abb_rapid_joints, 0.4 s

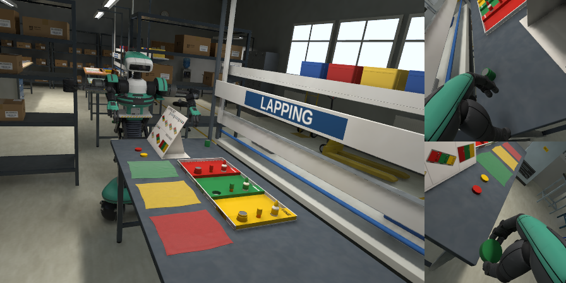R joints 93 82 -86 138 58 -71 63, 424 -236 989, 1 1 -100, 100 -2 1, 37, tips 15 19 124, 24 72 126, 6 71 125, -10 43 56, -22 42 51. L joints 61 83 -55 119 62 -65 45, 490 337 973, -1 -1 -100, -100 -9 1, 66, tips 15 -6 124, 24 -87 125, 6 -87 125, -10 -40 66, -21 -39 59. Torso joints 262. Base. Camera 2518 -611 1491, -84 47 -27, 46 88 11
T_ROB_R: MoveAbsJ [92.7,81.9,-86.2,138.1,57.5,-71.3,62.9], vmax, fine, tool0;
T_ROB_R: g_MoveTo 37.2;
T_ROB_R: Set_thumb [14.9,19.3,124.4];
T_ROB_R: Set_index [23.7,71.7,125.7];
T_ROB_R: Set_middle [6.1,71.4,125.3];
T_ROB_R: Set_ring [-10.2,42.8,56.1];
T_ROB_R: Set_little [-21.9,41.9,50.7];
T_ROB_L: MoveAbsJ [60.8,82.6,-55.0,119.0,61.6,-64.6,45.3], vmax, fine, tool0;
T_ROB_L: g_MoveTo 66.2;
T_ROB_L: Set_thumb [15.0,-6.1,124.2];
T_ROB_L: Set_index [23.7,-87.4,125.4];
T_ROB_L: Set_middle [6.0,-87.2,124.9];
T_ROB_L: Set_ring [-9.8,-40.2,65.9];
T_ROB_L: Set_little [-21.5,-38.9,59.4];
Set_torso [262.0];
Set_base [0.0,0.0,0.0];

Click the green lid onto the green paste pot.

T_ROB_R: g_MoveTo 22.3;
T_ROB_R: Set_thumb [15.7,35.3,121.4];
T_ROB_R: Set_index [22.7,63.5,123.5];
T_ROB_R: Set_middle [6.0,64.1,123.3];
T_ROB_R: Set_ring [-10.5,42.3,55.9];
T_ROB_R: Set_little [-21.5,41.9,50.6];
T_ROB_L: MoveAbsJ [62.9,68.5,-55.1,102.4,54.3,-68.3,44.9], vmax, fine, tool0;
T_ROB_L: g_MoveTo 65.9;
T_ROB_L: Set_thumb [15.0,-5.9,124.2];
T_ROB_L: Set_index [23.7,-87.5,125.4];
T_ROB_L: Set_middle [6.0,-86.7,124.9];
T_ROB_L: Set_ring [-9.8,-40.3,65.9];
T_ROB_L: Set_little [-21.1,-39.2,59.5];
Set_base [0.1,-0.1,0.0];
